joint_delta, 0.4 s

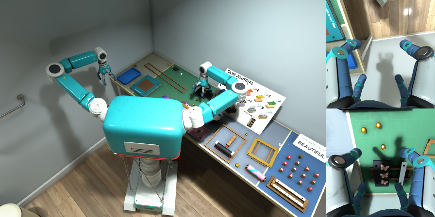R joints 78 76 -71 105 96 -86 39, 463 -341 104, 0 0 -100, 99 12 0, 92, tips 0 -53 123, 53 0 123, 0 53 123, -53 0 123. L joints 112 87 -96 114 -67 86 -134, 405 344 208, 0 0 -100, -100 0 0, 93, tips 0 53 123, 53 0 124, 0 -53 123, -54 0 123. Torso joints 368. Base. Camera -628 -178 1194, 63 7 -77, 11 -99 -1

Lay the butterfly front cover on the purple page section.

R480464497330486502366501t500500500i501500500m500501500r500500500 L500495502498501500497499t500500500i500500500m500500500 B501501494
